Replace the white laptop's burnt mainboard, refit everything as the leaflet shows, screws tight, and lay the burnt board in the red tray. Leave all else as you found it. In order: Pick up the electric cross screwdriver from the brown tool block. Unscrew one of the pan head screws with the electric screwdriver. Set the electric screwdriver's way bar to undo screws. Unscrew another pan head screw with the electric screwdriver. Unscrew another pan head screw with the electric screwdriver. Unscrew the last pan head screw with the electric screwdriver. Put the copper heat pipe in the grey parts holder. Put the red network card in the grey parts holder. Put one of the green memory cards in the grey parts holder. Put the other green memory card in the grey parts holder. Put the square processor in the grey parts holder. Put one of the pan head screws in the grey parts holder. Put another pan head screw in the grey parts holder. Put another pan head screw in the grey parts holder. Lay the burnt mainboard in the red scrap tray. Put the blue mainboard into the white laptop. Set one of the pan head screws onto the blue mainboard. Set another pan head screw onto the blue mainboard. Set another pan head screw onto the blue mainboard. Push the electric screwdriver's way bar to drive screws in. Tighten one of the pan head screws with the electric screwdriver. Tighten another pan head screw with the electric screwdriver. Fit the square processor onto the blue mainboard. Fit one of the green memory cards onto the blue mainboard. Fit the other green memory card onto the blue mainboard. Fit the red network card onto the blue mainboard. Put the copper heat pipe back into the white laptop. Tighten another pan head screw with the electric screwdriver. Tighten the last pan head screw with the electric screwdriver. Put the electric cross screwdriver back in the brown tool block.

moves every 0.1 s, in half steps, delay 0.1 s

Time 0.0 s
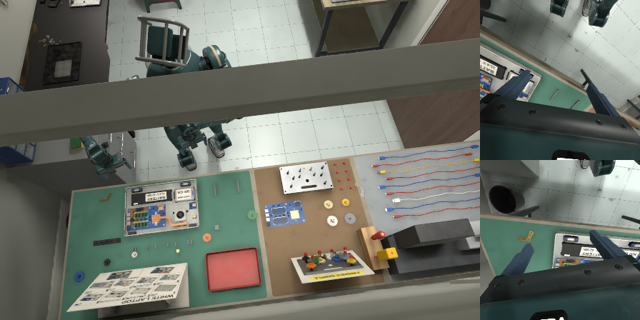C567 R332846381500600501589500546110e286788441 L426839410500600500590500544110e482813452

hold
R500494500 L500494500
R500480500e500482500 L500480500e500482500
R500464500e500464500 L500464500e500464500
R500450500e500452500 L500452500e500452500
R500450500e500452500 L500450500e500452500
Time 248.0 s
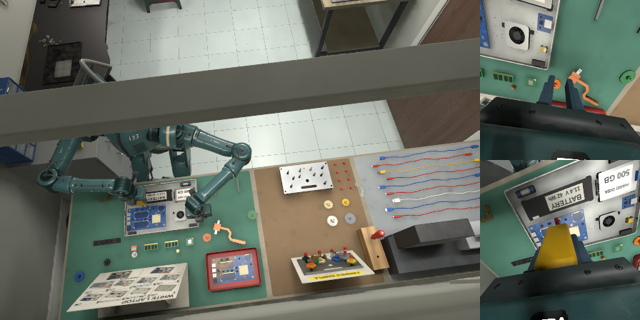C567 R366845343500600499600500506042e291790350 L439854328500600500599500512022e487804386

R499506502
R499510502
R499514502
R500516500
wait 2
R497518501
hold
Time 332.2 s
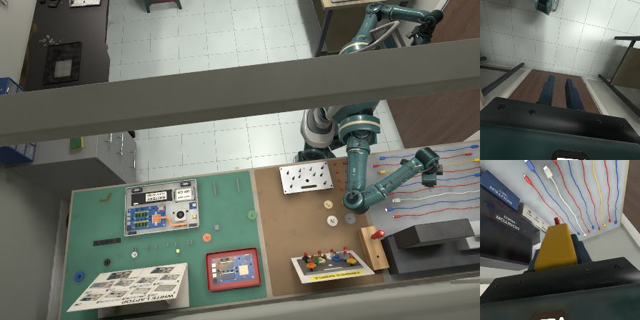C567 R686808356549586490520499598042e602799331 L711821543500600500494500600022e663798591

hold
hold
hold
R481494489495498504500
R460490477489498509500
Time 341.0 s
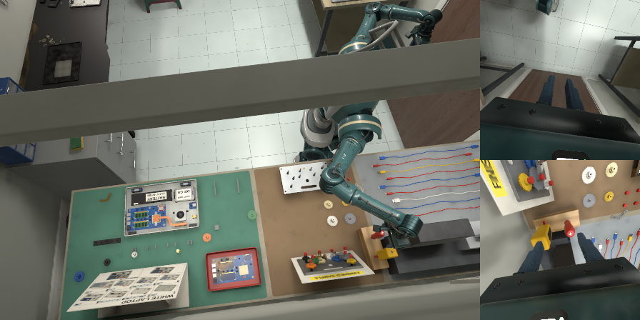C567 R632816300503600500482500598066e575778346 L710821543500600500494500600022e663798592

done
